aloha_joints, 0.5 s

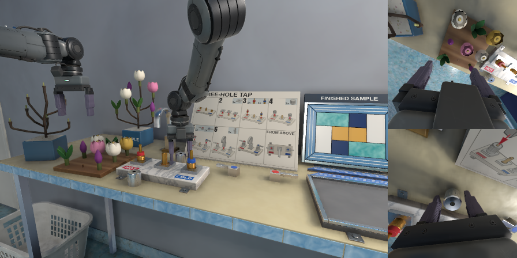R joints 19 12 -31 53 -39 -58 -132, 441 -186 27, 0 0 -100, 23 -97 0, 56. L joints -6 1 -11 103 -2 -97 13, 389 172 196, 0 0 -100, 0 -100 0, 94. Torso joints 708. Base. Camera -267 -299 275, 98 9 -20, 9 -100 0
[-0.106, 0.016, -0.196, 1.803, -0.037, -1.696, 0.233, 1.00, 0.324, 0.218, -0.534, 0.927, -0.679, -1.004, -2.312, 0.60, 0.708, 0.000, 0.000, 0.000]

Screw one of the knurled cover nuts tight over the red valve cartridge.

[-0.106, 0.016, -0.196, 1.803, -0.037, -1.696, 0.233, 1.00, 0.326, 0.217, -0.536, 0.922, -0.676, -1.001, -2.314, 0.28, 0.708, 0.000, 0.000, 0.000]
